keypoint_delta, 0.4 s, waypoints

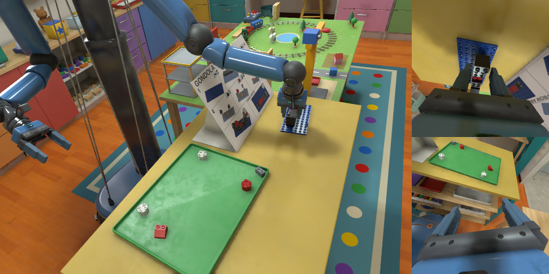R -550 552 651, 76 53 -38, -21 -35 -91, 94. L 248 643 853, 13 94 33, -93 0 37, 44. Base. Camera 709, -8 64 76, 99 12 0

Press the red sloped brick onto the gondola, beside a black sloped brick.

R499500500501500500501500500 L499499500501501501501500501 B500500500
